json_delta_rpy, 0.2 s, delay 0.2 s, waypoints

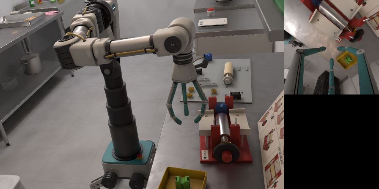R 469 -588 164, 0 -1 -100, 19 -98 1, 48, tips 0 -31 200, 26 15 200, -26 15 199. Base. Camera 590 -1459 727, -26 85 -46, 97 22 -13

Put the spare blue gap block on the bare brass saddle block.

{"arm": {"position": {"x": 2.8, "y": 70.3, "z": 10.4}, "rotation": {"roll": 0.3, "pitch": 0.3, "yaw": -0.6}, "index": {"index_x": -0.9, "index_y": -0.3, "index_z": 0.1}, "middle": {"middle_x": 0.4, "middle_y": -0.3, "middle_z": 0.2}}, "base": {"forward": 0.0, "left": 0.3, "turn_left": 0.0}}
